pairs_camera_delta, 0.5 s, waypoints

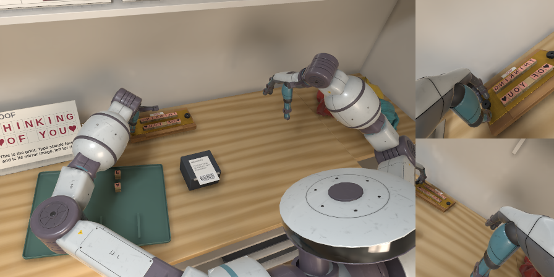R 260 -134 1240, -12 68 72, -39 -70 60, 119, tips 21 -14 152, 30 130 154, 6 130 155. L -311 -57 1345, -12 67 73, 28 73 -62, 28, tips 21 -34 153, 34 -83 155, 9 -83 154. Base. Camera 1018, 12 -68 -72

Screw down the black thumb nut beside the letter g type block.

R: position x=+0 y=+0 z=+0 index index_x=+0 index_y=+0 index_z=+0 middle middle_x=+0 middle_y=+0 middle_z=+0 | L: position x=+1 y=-3 z=+2 rotation rx=+7.2 ry=-39.3 rz=-41.2 grip=+1 thumb thumb_x=+0 thumb_y=+0 thumb_z=+0 index index_x=+0 index_y=+0 index_z=+0 middle middle_x=+0 middle_y=+0 middle_z=+0 | base forward=+0 left=+0 turn_left=+0.0
